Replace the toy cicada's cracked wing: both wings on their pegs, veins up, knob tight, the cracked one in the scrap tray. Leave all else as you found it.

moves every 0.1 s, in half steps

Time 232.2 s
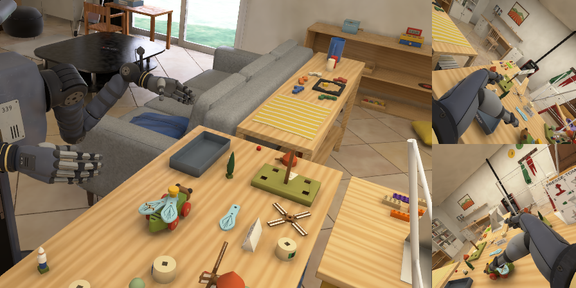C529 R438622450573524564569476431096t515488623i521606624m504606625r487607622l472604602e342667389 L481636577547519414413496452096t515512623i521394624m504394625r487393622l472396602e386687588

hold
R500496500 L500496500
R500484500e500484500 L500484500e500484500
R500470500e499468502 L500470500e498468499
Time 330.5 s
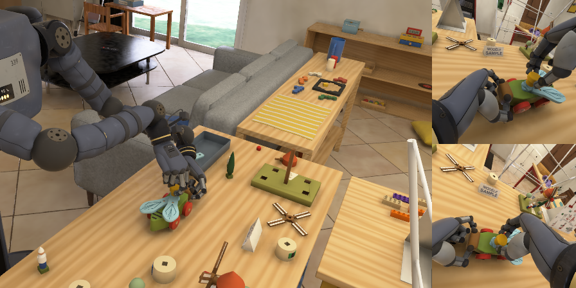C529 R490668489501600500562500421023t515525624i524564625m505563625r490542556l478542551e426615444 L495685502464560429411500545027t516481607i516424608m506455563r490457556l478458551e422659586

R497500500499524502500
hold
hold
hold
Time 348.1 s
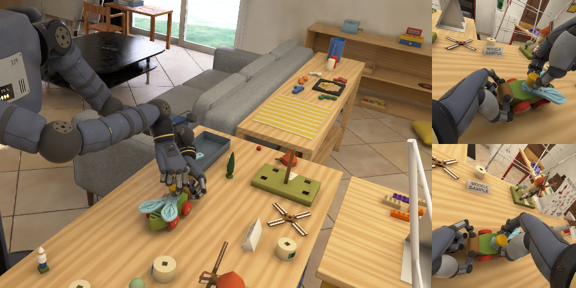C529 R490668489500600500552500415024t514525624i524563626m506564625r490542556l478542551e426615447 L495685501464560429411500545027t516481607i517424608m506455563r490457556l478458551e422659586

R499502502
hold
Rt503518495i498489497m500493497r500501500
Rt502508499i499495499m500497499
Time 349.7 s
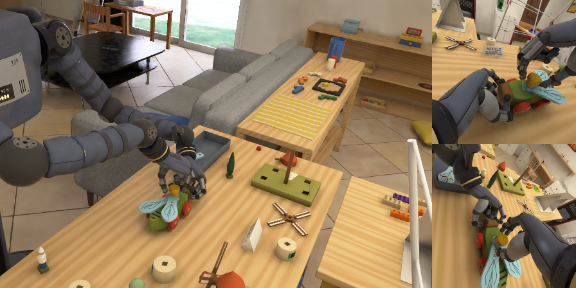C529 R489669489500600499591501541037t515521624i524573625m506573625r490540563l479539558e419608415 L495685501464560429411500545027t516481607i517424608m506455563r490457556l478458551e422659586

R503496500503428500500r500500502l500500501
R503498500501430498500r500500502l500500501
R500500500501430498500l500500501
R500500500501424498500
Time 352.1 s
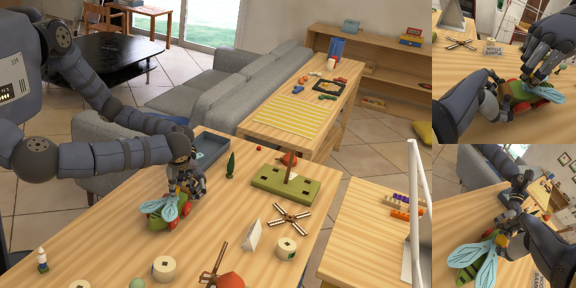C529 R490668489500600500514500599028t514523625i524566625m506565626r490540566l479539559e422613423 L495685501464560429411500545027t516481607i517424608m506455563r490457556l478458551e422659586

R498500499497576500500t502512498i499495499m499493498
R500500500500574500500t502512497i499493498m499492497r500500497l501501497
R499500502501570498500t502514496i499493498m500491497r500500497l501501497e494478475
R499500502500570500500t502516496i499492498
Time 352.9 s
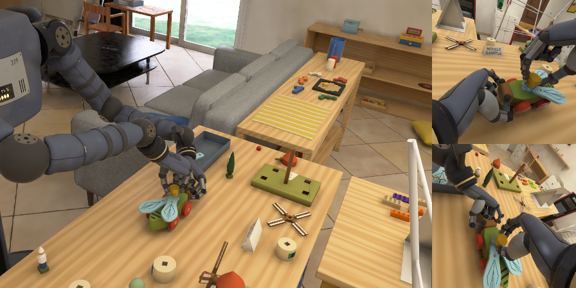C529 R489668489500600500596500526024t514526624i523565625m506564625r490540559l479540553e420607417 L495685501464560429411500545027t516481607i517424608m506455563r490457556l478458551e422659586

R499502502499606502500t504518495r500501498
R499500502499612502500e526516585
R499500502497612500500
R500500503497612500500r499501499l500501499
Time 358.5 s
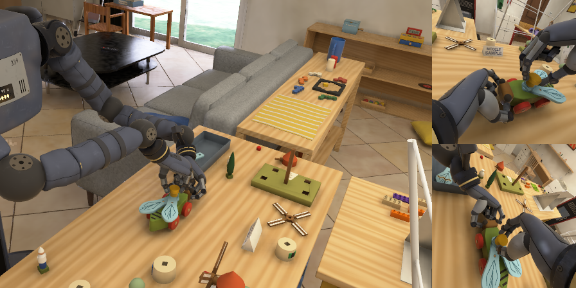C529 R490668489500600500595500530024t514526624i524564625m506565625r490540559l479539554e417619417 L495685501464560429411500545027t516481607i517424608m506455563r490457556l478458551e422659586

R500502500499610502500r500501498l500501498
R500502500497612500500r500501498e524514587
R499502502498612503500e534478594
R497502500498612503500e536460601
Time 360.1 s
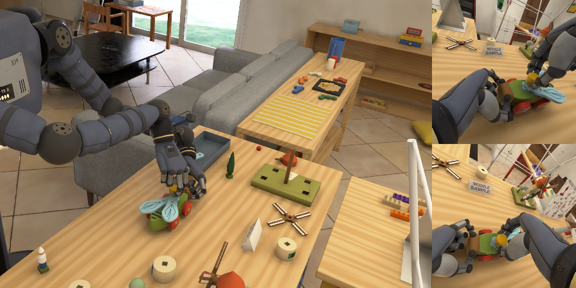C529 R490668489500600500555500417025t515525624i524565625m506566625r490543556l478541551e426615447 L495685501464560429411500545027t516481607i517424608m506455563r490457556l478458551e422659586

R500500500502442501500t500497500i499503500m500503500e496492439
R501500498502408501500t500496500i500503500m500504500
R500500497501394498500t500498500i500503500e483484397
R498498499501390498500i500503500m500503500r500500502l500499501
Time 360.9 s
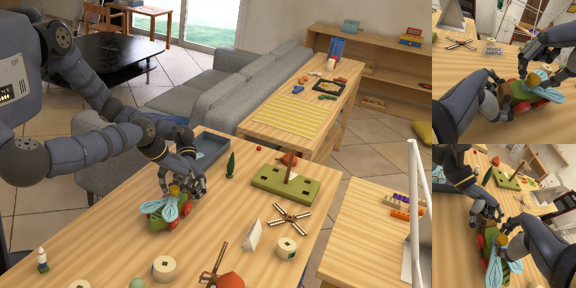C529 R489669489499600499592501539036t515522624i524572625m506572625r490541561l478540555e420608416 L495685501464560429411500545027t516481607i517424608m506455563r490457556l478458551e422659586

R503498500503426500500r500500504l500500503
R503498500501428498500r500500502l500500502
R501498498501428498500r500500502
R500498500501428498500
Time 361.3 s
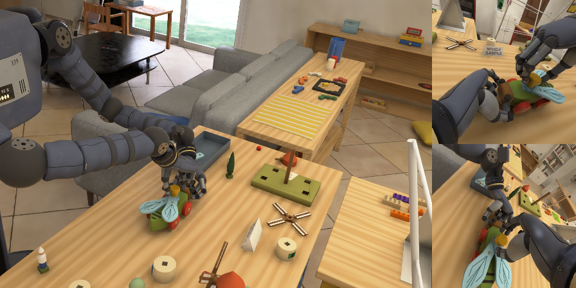C529 R490669489500600499564501577036t515521624i524572625m506572625r490541565l478540559e419609415 L495685501464560429411500545027t516481607i517424608m506455563r490457556l478458551e422659586

R500500500501424498500
R500500500500418500500
R499500502502426501500
R499498504503458500500
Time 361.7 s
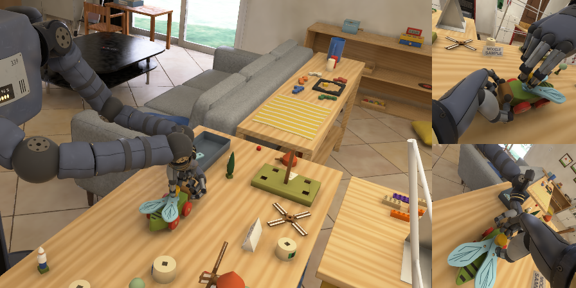C529 R490668489499600500512500599037t515521624i524572625m506572625r490541566l478539559e423613428 L495685501464560429411500545027t516481607i517424608m506455563r490457556l478458551e422659586

hold
hold
hold
hold
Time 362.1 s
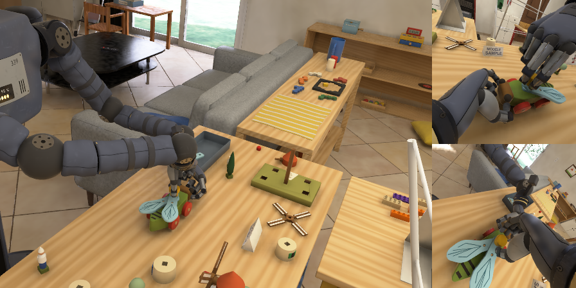C529 R490668489500600501501499600037t515521624i524572625m506572625r490541566l478539559e424613429 L495685501464560429411500545027t516481607i517424608m506455563r490457556l478458551e422659586

hold
hold
R500500497
Rt500502500i500498500m500498500
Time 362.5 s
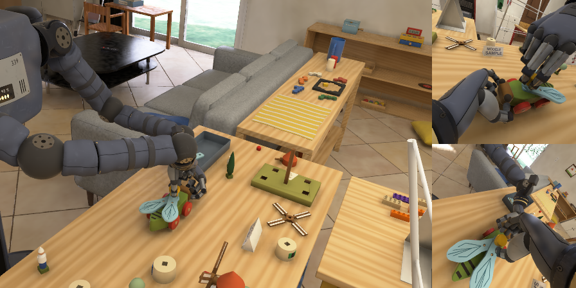C529 R490668489500600500501500600037t515521624i524572625m506572625r490541566l478539559e424613429 L495685501464560429411500545027t516481607i517424608m506455563r490457556l478458551e422659586

Rt500504500i500495500m500495500
hold
Rt500504500i500495500m500495500
Rt500503500i500495500m500495500
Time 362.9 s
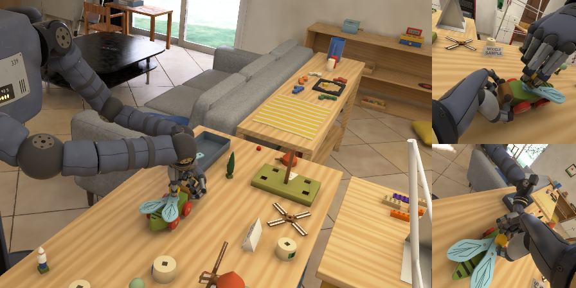C529 R490668489500600500501500600028t515524624i524567625m506567625r490541566l478539559e424613429 L495685501464560429411500545027t516481607i517424608m506455563r490457556l478458551e422659586

R499500502500502500500t500498500i500495500m500495500
R499500502500504500500t501500500i500499500m500499500
R498502499500508500500t501511498i499496499m500497498r500500499
R500502497500512500500t503524494i498492497m500492496r500500497l501500498e496492482
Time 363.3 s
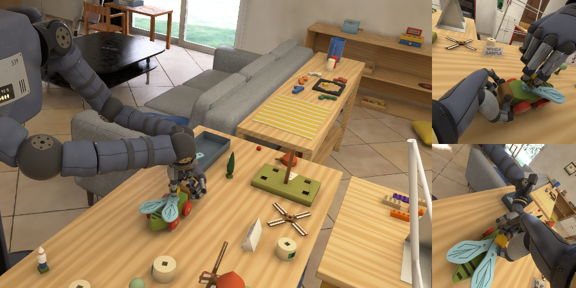C529 R490668489500600500503500600027t515523624i524565626m506565626r490541566l478539559e423614428 L495685501464560429411500545027t516481607i517424608m506455563r490457556l478458551e422659586

R501500498500536500500t504532489i498486495m500487494
R500500500497566500500m499486494r500500497l501501497
R498500499500578500500t504530489i498484495m499485494r500500497
R498500499500576500500l501500498
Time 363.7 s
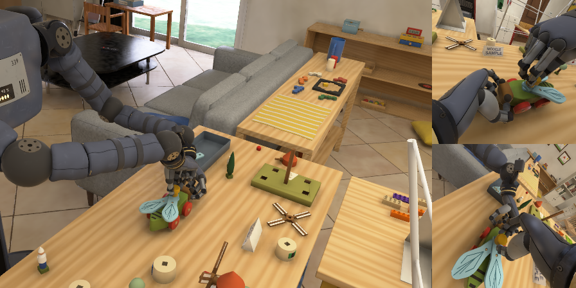C529 R490669489500600500544500590023t514527624i525565625m506564625r490541562l479540556e420611418 L495685501464560429411500545027t516481607i517424608m506455563r490457556l478458551e422659586

R500500500500572500500r500500497l500500498e492480474
R499502502500572500500e493504487
R499502502500574500500r500501497l500500498
R500502500499578502500
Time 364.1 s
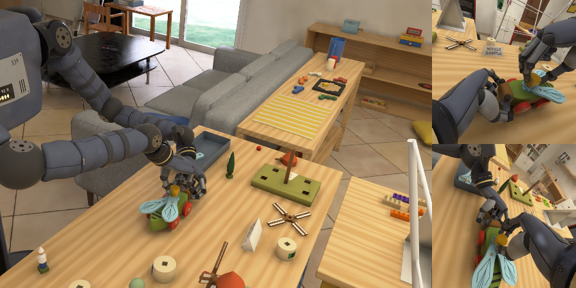C529 R490669489500600500584500555023t514527624i525564625m506564625r490541559l479540554e419609414 L495685501464560429411500545027t516481607i517424608m506455563r490457556l478458551e422659586

R500502500499588502500r500501498l500501498
R500502500499598502500
R500502500499602502500
R500502500499602502500t505530489r500501499l500501499
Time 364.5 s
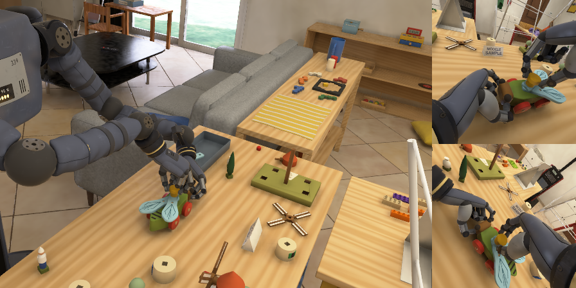C529 R490668489500600500599500489023t514527624i525564625m506564625r490542557l478541552e422612423 L495685501464560429411500545027t516481607i517424608m506455563r490457556l478458551e422659586

R499502502499602502500
R499502502499598502500
R497502500499564502500
R497502500498526503500
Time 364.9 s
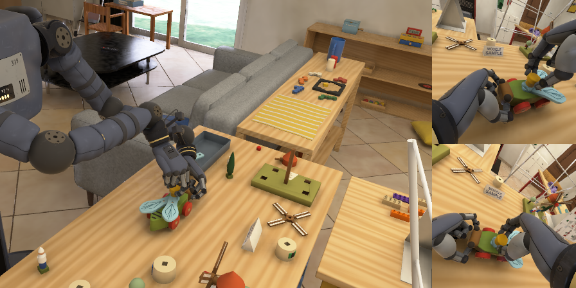C529 R490668489501600501573500432022t513527624i525564625m506564625r490542556l478542551e425616439 L496685502464560429411500545027t516481607i517424608m506455563r490457556l478458551e422659586

Re503492510
Rt507531489r499501499
R497502500500500500500
hold
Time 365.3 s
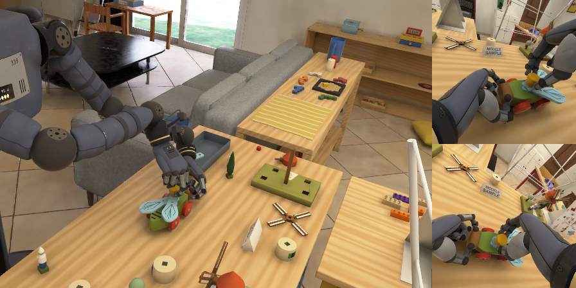C529 R490668489500600500572500430022t513527624i525564625m506564625r490543556l478542551e425615440 L495685501464560429411500545027t516481607i517424608m506455563r490457556l478458551e422659586

hold
hold
R498502499499526502500t508530489i496485495
R499502502499548502500
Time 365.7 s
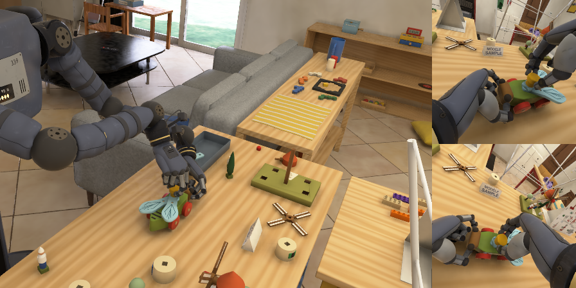C529 R490668489501600500570500429023t513527624i525564625m506564625r490543556l478542551e425615442 L495685501464560429411500545027t516481607i517424608m506455563r490457556l478458551e422659586

R499502502499536502500
hold
R498502499502504501500
hold
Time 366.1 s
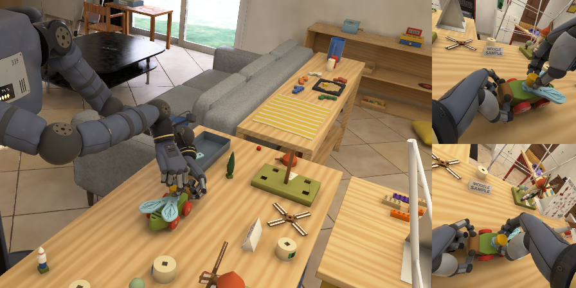C529 R490668489500600500554500416023t513526624i524564625m506564625r489543556l478542551e426616447 L495685501464560429411500545027t516481607i517424608m506455563r490457556l478458551e422659586

hold
hold
hold
hold
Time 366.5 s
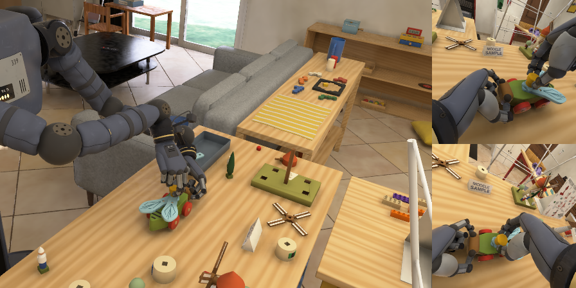C529 R490668489500600500554500416023t514527624i524564625m506564625r490543556l478542551e426616447 L495685501464560429411500545027t516481607i517424608m506455563r490457556l478458551e422659586

R497502500500528500500e505484529
R497502500500552500500
R499502502499538502500
R499502502499514502500t509531488
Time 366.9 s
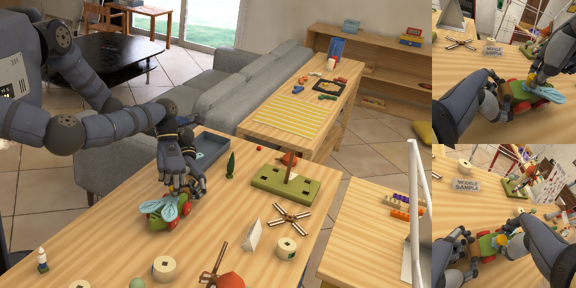C529 R490668489501600500534500406023t513527624i524564625m506564625r489543556l478542551e426614454 L495685501464560429411500545027t516481607i517424608m506455563r490457556l478458551e422659586

hold
R497502498502502501500
hold
R499502502
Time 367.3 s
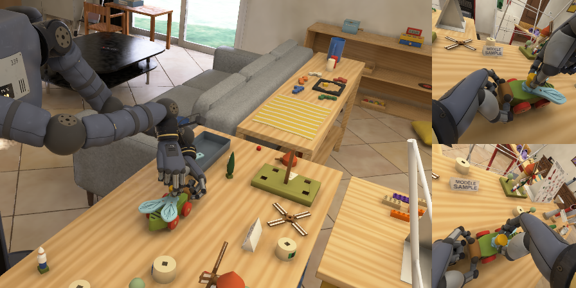C529 R490668489500600500532500405023t513527624i524564625m506565625r489543556l478542551e426614455 L495685501464560429411500545027t516481607i517424608m506455563r490457556l478458551e422659586

R499502502500496500500
R500502500500468500500
R498502499502442501500e503494434
R498500499502454501500
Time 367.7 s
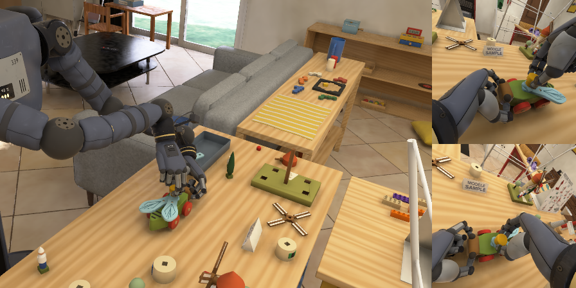C529 R490668489500600500552500415023t517526624i523565626m506563625r489543556l478542551e426613448 L495685502464560429411500545027t516481607i517424608m506455563r490457556l478458551e422659586

hold
Ri498482494m500488495
R500502503t502530488
hold
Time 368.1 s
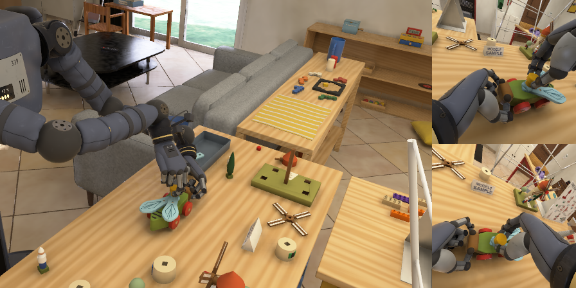C529 R490668489500600500559500419022t519527624i523565626m505563625r489543556l478542551e426613445 L496685502464560429411500545027t516481607i517424608m506455563r490457556l478458551e422659586

hold
Rt501530489m500489495
R500500500500500500500
hold
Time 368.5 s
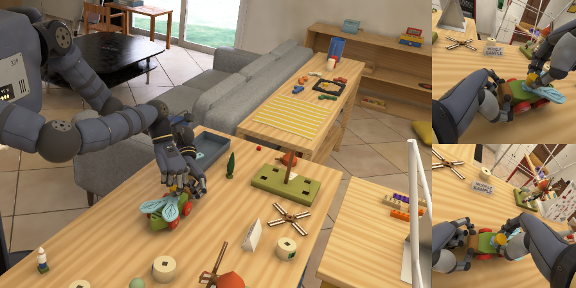C529 R490668489500600500558500419022t519527624i524565626m505563625r489543556l478542551e426613445 L496685502464560429411500545027t516481607i516424608m506455563r490457556l478458551e422659586

Rt500530488
hold
hold
R500500500t499530489i498483494
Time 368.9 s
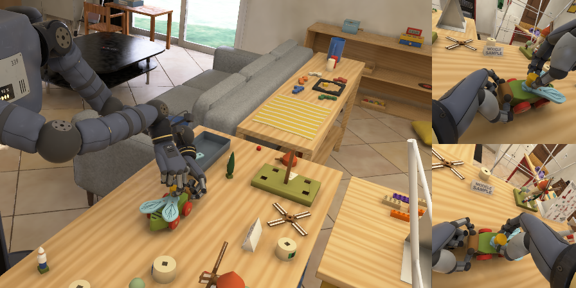C529 R490668489500600500558500419022t518527624i524565626m505563625r489543556l478542551e426613445 L495685501464560429411500545027t516481607i516424608m506455563r490457556l478458551e422659586

hold
hold
hold
Rt499520494i498489496m500492497
R500502503t500505499i500497499m500498499
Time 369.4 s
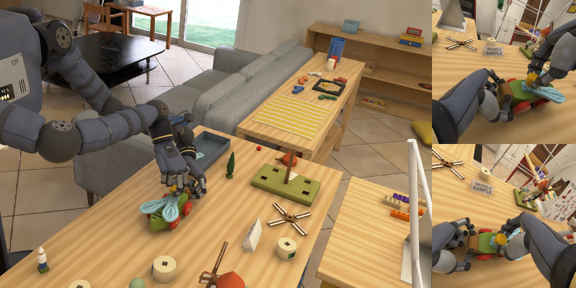C529 R490668489500600500558500419023t518526624i524565625m505563625r489543556l478542551e426613445 L495685501464560429411500545027t516481607i516424608m506455563r490457556l478458551e422659586

Rt500499500i500501500m500501500
Rt500498500i500502500m500502500
Rt500497500i500503500m500503500
Rt500495500i500505500m500505500r500499501l500500501
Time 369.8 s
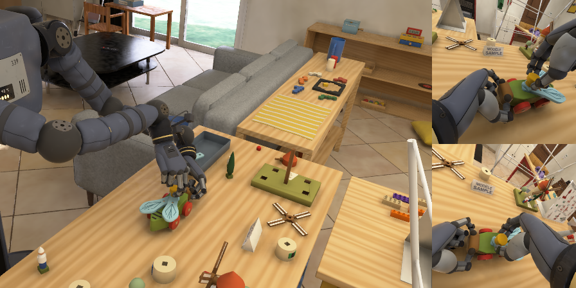C529 R490669489500600500558500419029t518523624i524568626m505567625r490543556l478542551e426613445 L495685501464560429411500545027t516481607i517424608m506455563r490457556l478458551e422659586

Rt499492500i500510500m501511500r500498504l501498503
Rt498494500i500508500m501512500r500499503l501497504
Ri500504500m501507500r500499506l500499504
Rm500501500l500500503
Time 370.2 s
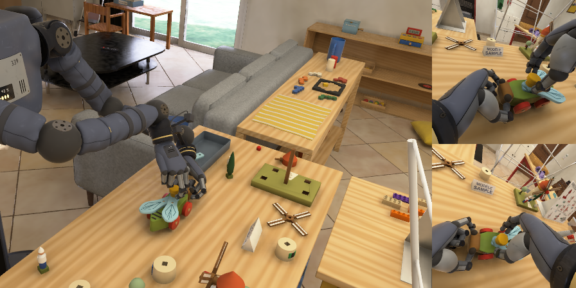C529 R490669489500600500559500419046t516517624i524577626m506578625r490541561l478540556e426613445 L495685501464560429411500545027t516481607i517424608m506455563r490457556l478458551e422659586

Rt499500500r500500504l500500503
Rr500500502
R498496499t499499500i500502500m500501500r500500502l501500502 Lt502489497i501512496
R498478499r500500502 Lt500496499i500504499
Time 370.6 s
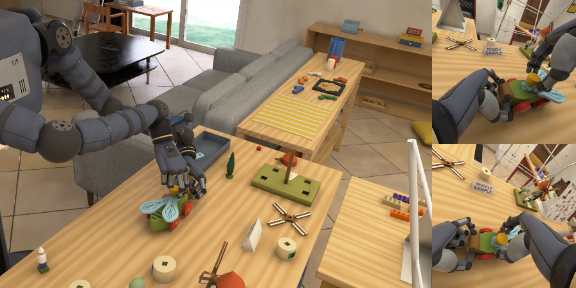C529 R490668489500600500559500419046t515516624i524577626m506577625r490541564l478540558e426613445 L495685501464560429411500545027t516481607i516424608m506455563r490457556l478458551e422659586

R498458496l501500501 Lt500501500i500499500
R489450481500496493500t500499500r500499501 Lt499502500i500498500
R477454465498490486500l500499501 Lt500503502i500497502
R464458442497486478500 Lt499504504i499496505
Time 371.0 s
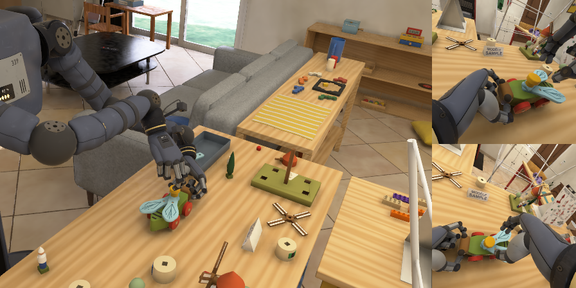C529 R486658484508600499562495422048t515516624i524578626m506578625r490540566l478539559e426610437 L495685501464560429411500545031t516484608i516421609m506455563r490457556l478458551e422659586

R455460428498482473500e473482387 Lt499506507i499495508m500501505r500500503l501502503
R450462424498480473500e465476385 Li499497505m500500506r500501503l501503504
R451460425496480472500 L500498503t500503503m500500506r500502507l500501504
R452462428497482470500 L508486516m500500506r500501504l501502503
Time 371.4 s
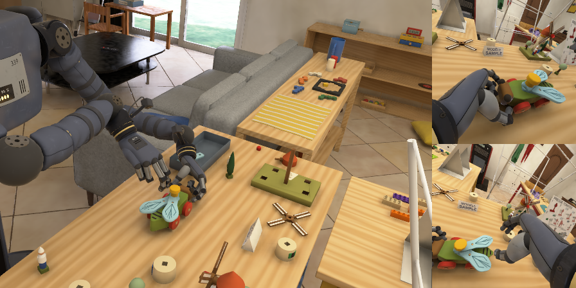C529 R477649467529596500570479432048t515515624i524578626m506578625r490540566l478539560e418606412 L496685502464560429411500545039t515490614i515417615m506455569r490459561l478460555e422659587

R454464432498482473500 L514472531501500498500m500501505l501502503
R461472445497486480500 L515468539505500494500m500501504r500500502l501501503
R474480462498490486500e460486450 L514472541511498489500
R487492480499494492500 L511480539519494482500r500500502
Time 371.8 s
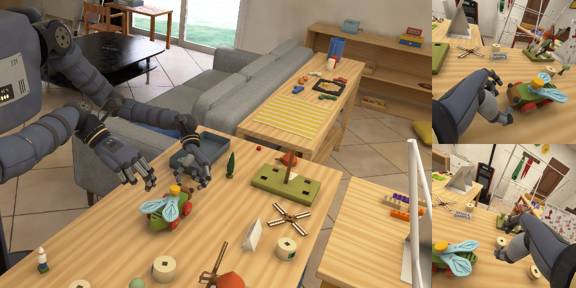C529 R470644457542591502572468439048t515515624i524578626m506578625r490540566l478539560e407603395 L499679509468565431410503544038t515490614i515417615m506457574r490459563l479461558e423656592

L506486535524494475500r500500502l500500501
L501488528525494474500l500500501
L499488524523494473500r500500502
L498484526523494473500
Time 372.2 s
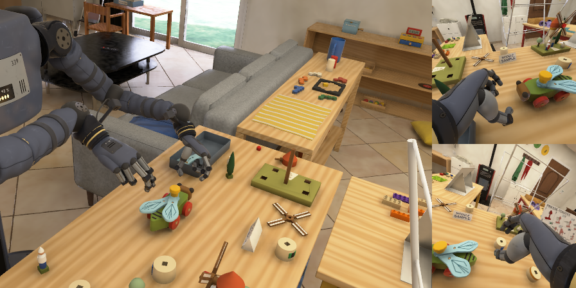C529 R470643457543590502572467439048t515515624i524578626m506578625r490540566l478539560e406603394 L500677516485581443410512541038t515490614i515417615m506457574r490459565l478461559e421652600

R500498500 L499478527525494474500
L499472527525494474500
L498468529525494474500
L499464532525494474500
